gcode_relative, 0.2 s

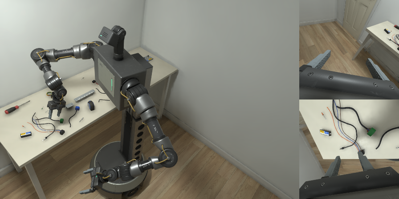R 447 -181 153, 34 7 -94, -91 -20 -35, 54. L 467 371 122, 68 -47 -55, -55 -83 3, 110. Base. Camera 653 1034 1404, -49 -56 -67, -81 57 12

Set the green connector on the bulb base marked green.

T1 G91 G1 X-14.9 Y-5.6 Z5.1 A1.6 B1.6 C-8.2 S53.9
